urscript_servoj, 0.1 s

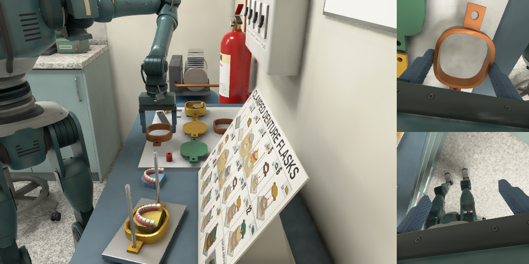R joints 119 47 -94 114 -65 98 -112, 378 -175 1226, 0 0 -100, 0 -100 0, 110. L joints 45 94 -87 134 -120 58 8, 231 362 906, 1 -1 -100, -64 -77 0, 88. Torso joints 502. Base. Camera 1038 -150 1347, -69 58 -43, 65 76 0
servoj([2.0808, 0.8230, -1.6472, 1.9845, -1.1313, 1.7025, -1.9631]) # right
rq_move(0) # right
servoj([0.7899, 1.6418, -1.5267, 2.3339, -2.0964, 1.0118, 0.1480]) # left
rq_move(52) # left
set_torso([0.502])
set_base([0.000, 0.000, 0.0000])

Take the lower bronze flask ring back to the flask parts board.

servoj([2.0808, 0.8239, -1.6474, 1.9857, -1.1317, 1.7023, -1.9631]) # right
servoj([0.7821, 1.6458, -1.5333, 2.3311, -2.1045, 0.9956, 0.1511]) # left
rq_move(75) # left
set_base([0.000, 0.000, 0.0003])
